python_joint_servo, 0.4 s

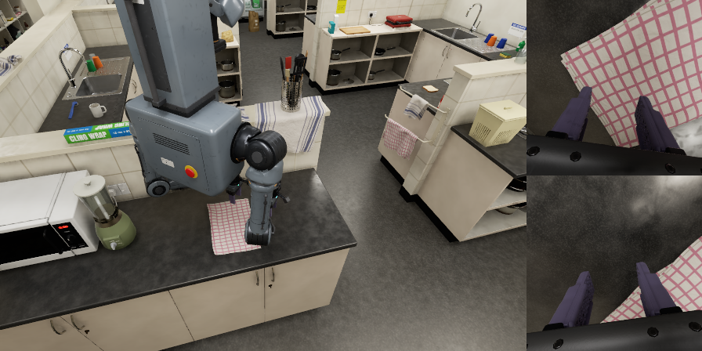R joints -14 2 -24 97 31 -82 -101, 311 -136 997, 0 0 -100, -100 -7 0, 54. L joints -11 6 -35 96 16 -83 114, 297 75 998, 0 0 -100, -100 -7 0, 55. Torso joints 773. Base. Camera -552 -558 2139, 64 35 -68, 47 -88 0
right.servo_j([-0.252, 0.035, -0.427, 1.699, 0.541, -1.433, -1.759])
right.gripper.move(0.054)
left.servo_j([-0.198, 0.106, -0.615, 1.681, 0.276, -1.453, 1.992])
left.gripper.move(0.055)
torso.move(0.773)
base.move(0.000, 0.000, 0.000)

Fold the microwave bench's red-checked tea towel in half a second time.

right.servo_j([-0.254, 0.034, -0.425, 1.699, 0.540, -1.432, -1.760])
left.servo_j([-0.196, 0.108, -0.618, 1.681, 0.277, -1.454, 1.993])
base.move(0.030, -0.032, 0.250)
